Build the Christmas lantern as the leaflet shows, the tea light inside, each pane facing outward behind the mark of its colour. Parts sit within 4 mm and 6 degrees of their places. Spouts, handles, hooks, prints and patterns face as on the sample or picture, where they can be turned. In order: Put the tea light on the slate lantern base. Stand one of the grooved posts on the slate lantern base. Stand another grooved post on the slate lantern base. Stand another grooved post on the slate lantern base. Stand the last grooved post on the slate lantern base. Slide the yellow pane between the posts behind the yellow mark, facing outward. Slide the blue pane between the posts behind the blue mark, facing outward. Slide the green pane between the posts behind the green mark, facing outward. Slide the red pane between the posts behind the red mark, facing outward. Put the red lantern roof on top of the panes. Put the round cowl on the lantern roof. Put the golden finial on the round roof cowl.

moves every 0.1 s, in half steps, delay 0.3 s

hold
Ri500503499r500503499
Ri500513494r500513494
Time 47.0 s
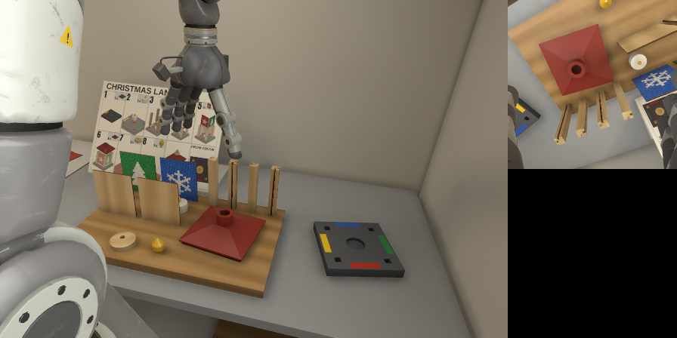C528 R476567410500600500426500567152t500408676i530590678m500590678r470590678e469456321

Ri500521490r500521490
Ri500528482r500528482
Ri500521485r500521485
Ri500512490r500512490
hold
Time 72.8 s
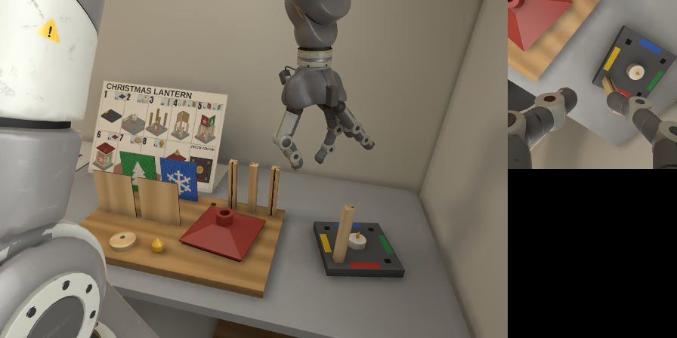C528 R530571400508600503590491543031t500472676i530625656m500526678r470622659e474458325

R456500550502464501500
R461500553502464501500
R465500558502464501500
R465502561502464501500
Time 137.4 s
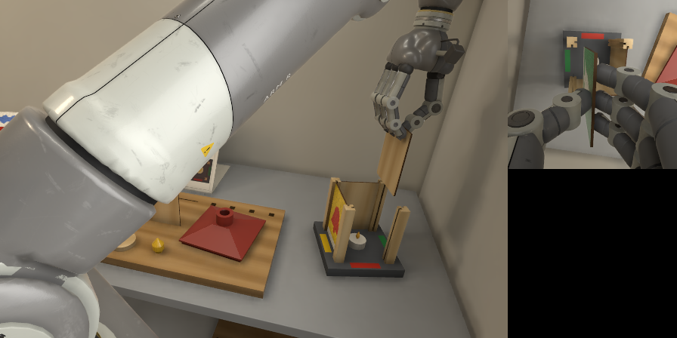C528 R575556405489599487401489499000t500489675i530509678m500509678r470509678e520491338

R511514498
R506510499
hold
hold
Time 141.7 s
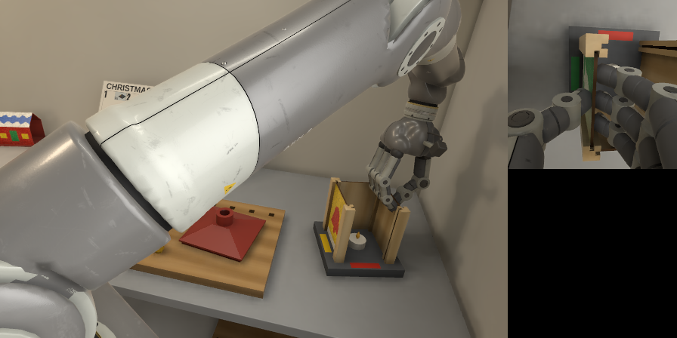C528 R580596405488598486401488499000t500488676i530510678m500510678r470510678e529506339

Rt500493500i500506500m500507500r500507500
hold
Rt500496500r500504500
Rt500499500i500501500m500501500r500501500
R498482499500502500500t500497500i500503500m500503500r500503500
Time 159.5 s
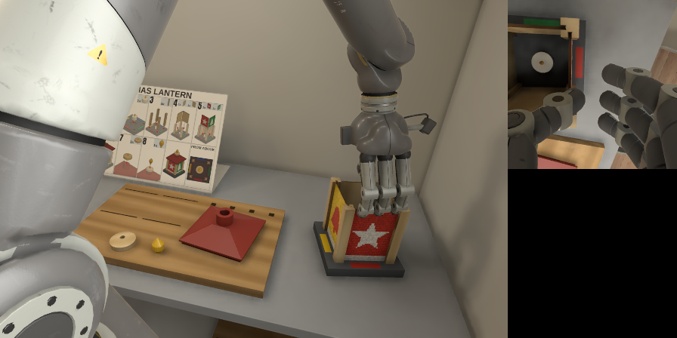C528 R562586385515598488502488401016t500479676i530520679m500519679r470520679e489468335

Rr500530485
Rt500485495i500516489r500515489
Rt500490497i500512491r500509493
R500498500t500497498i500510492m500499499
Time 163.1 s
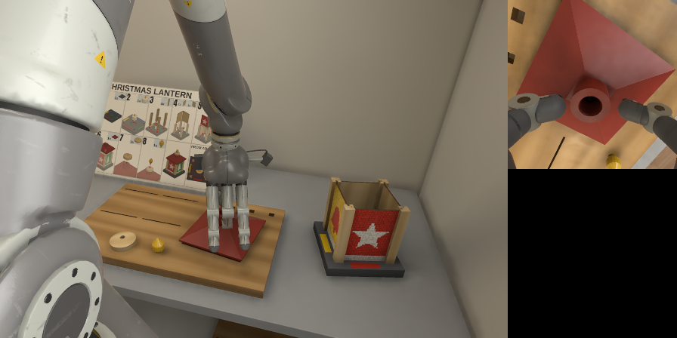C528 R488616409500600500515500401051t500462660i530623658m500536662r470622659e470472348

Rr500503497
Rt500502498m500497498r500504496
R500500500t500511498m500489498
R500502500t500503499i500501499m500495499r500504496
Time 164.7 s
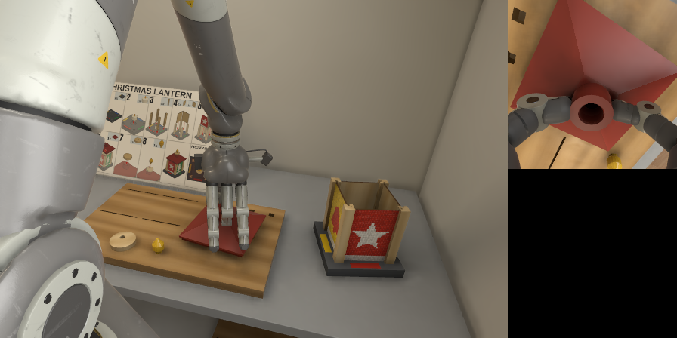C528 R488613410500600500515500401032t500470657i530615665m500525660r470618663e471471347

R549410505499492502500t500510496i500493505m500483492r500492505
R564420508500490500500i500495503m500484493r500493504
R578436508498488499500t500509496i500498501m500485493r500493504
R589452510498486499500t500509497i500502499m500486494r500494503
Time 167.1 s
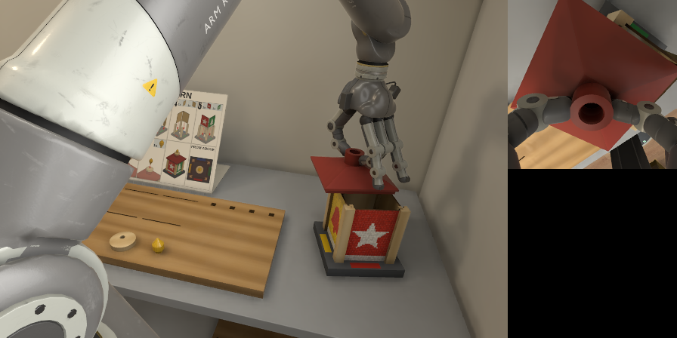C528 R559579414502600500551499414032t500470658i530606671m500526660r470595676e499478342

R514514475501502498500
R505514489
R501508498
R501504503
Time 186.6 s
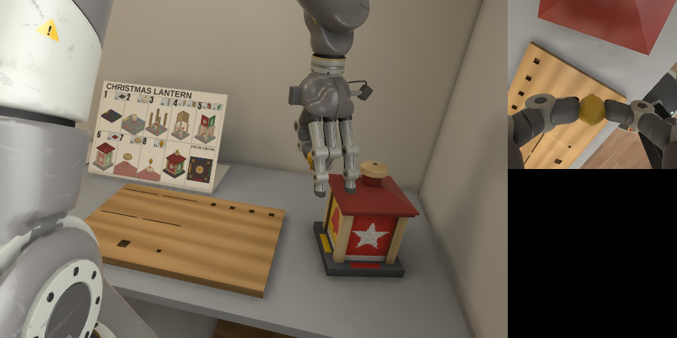C528 R535574401500600500528500404019t500477657i530595677m500519659r470595676e471463336

R594480509
R572496506
R542514506
R515516503
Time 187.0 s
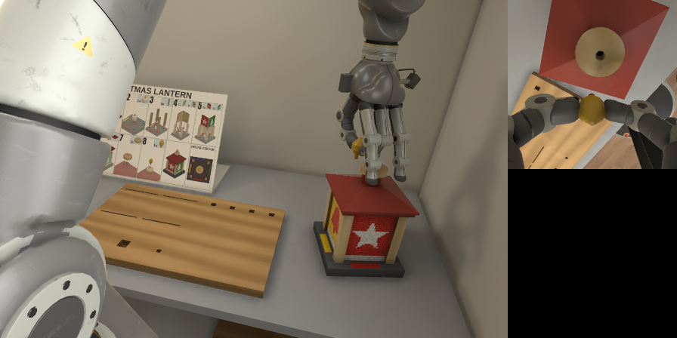C528 R557568403500600500528500404019t500477657i530595677m500519659r470595676e483470343

R504506500
hold
hold
R500506500498500499500
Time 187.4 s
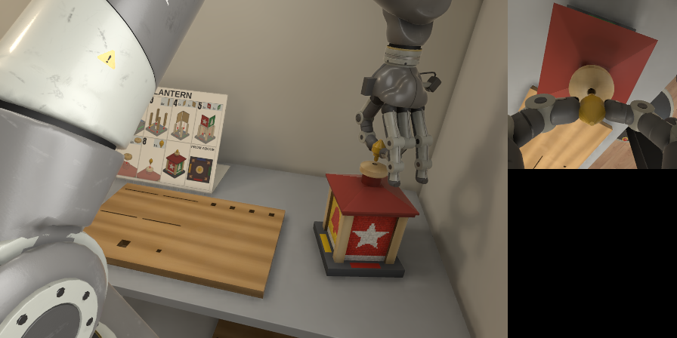C528 R566570404499600500528500404019t500477657i530595677m500519659r470595676e490476346

R500510500
R500512500498500499500
R500510500
R500510500
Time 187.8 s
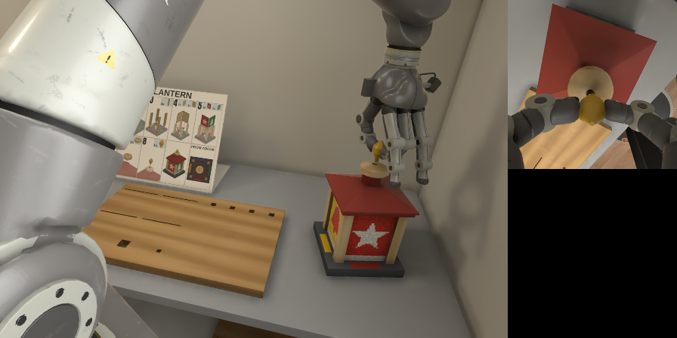C528 R566571404500600499528499404019t500477657i530595677m500519659r470595676e490476346

R500512500
R500516500
R500520500
R500522500
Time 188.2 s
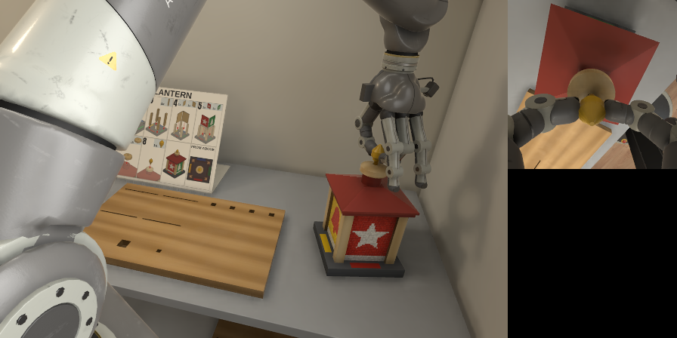C528 R566573404501600499528499404019t500477657i530595677m500519659r470595676e490477347

R498522499
R498518499
hold
hold
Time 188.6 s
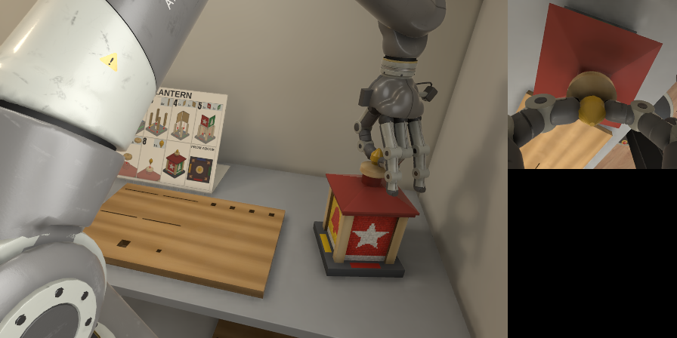C528 R566575404501600499528499404019t500478656i530595677m500519659r470595676e490478348

R500508500t500507497m500488495
R500502500t500500501m500499500
Rt500498500m500501500
Rt500497500m500502500
Rt500496500m500502500
R500500500t500493500i500509496m500507500r500508496
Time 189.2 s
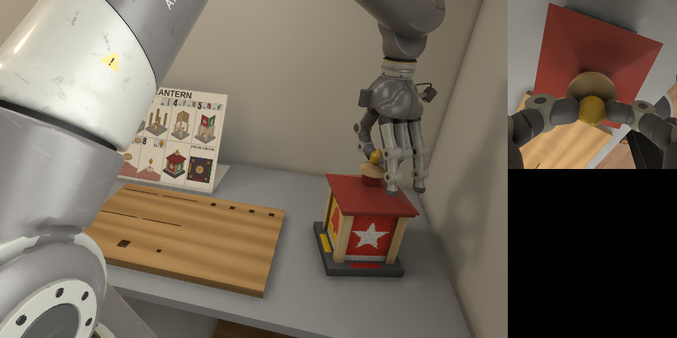C528 R566575404501600499528499404020t500477656i530595677m500520659r470595676e490478348

Rt500493501i500517491m500508501r500518490
Rt500496501i500523486m500506501r500520488
Rt500498501i500519486r500519488
Ri500512491r500513490
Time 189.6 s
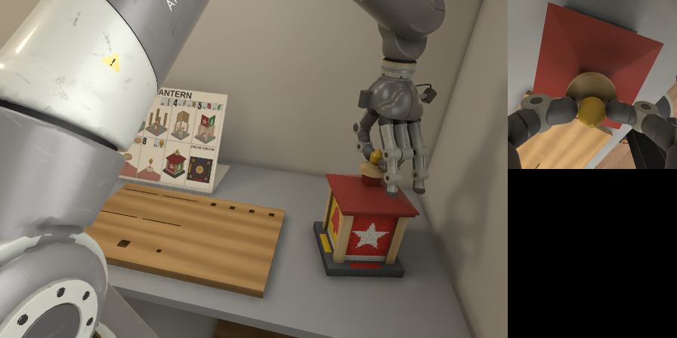C528 R566576404500600499528499404027t500473656i530596676m500523659r470596675e490478348

R500488500i500508493r500509493
R500468500i500506496
R501448503t500493503m500509505r500503497
R500434507t500490511m500517518
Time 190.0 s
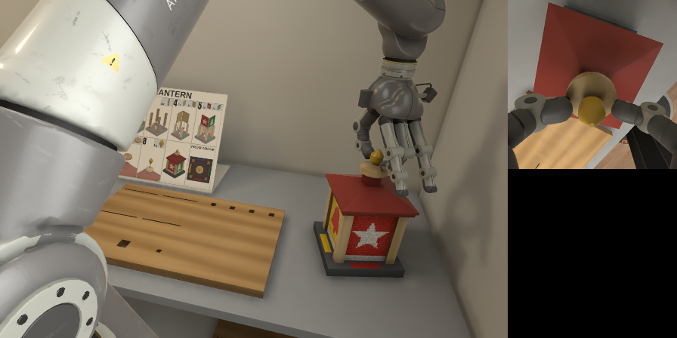C528 R566576404501600499528499404037t500469657i530619662m500529660r470619662e490478348

R501430527t500476518i500501499m500518515
R501434553t500473515m500522511
R503450573t500470509m500527504
R503468580t500471503m500529502
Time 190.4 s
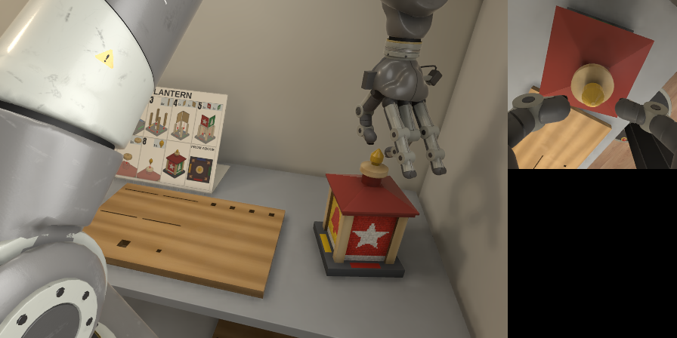C528 R566565405501600499528499404049t500464661i530624658m500537666r470624658e489476346

R503482576t500470500m500526501
R502490563t500479500m500519501
R502498544t500486500m500515500
R503500521t500495500
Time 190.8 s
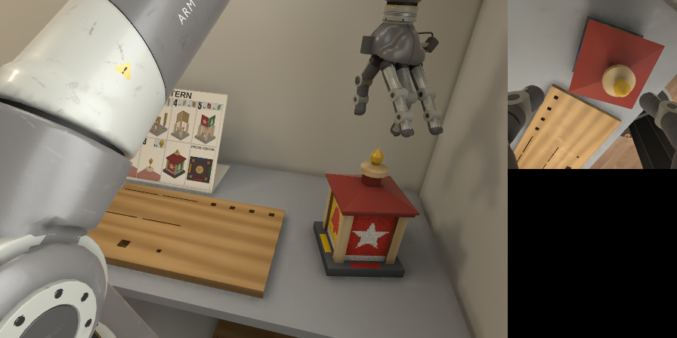C528 R566554417501600498528498404104t500435677i530624657m500562678r470624657e494484352

R501500506t500496499m500504499
hold
hold
hold
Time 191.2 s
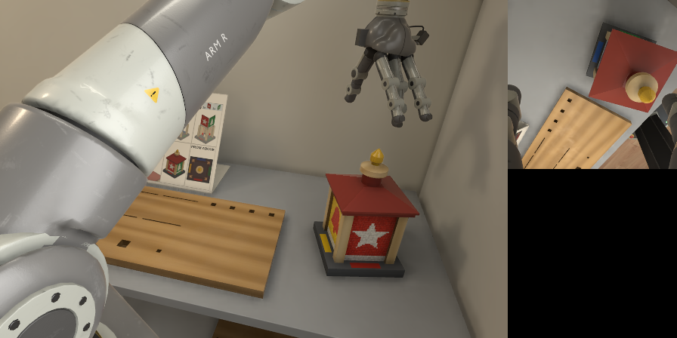C528 R567552429501600498528498404152t500410677i530624657m500590679r470624657e500495358

hold
hold
hold
hold
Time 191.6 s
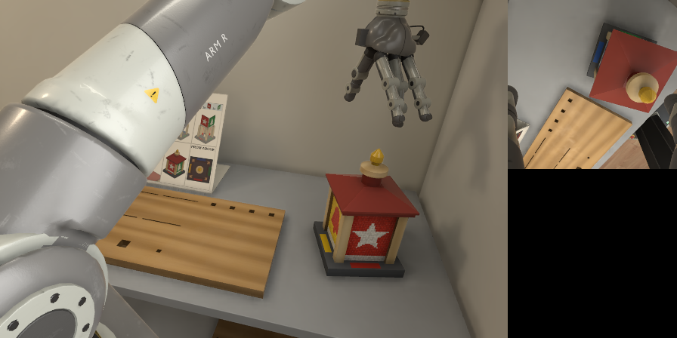C528 R567552429501600499528499404152t500407676i530624657m500591678r470624657e500495358

hold
hold
hold
hold
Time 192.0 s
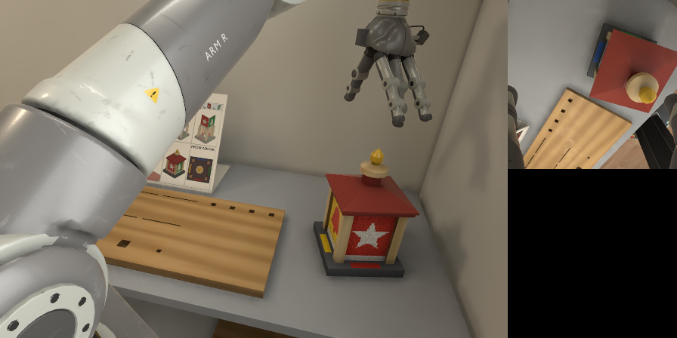C528 R567552429500600499528499404152t500407676i530624657m500591678r470624657e500495358

hold
hold
hold
hold
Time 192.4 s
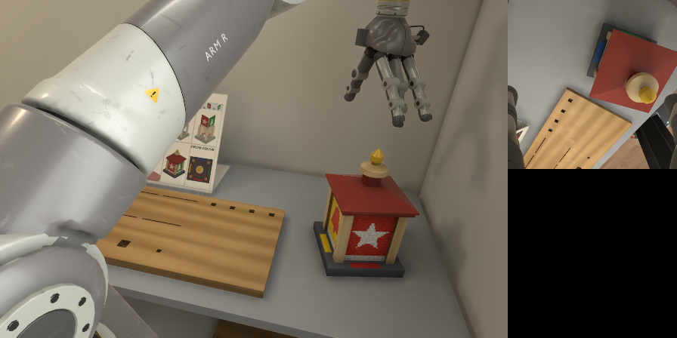C528 R567552429500600499528499404152t500407676i530624657m500591678r470624657e500495358

done
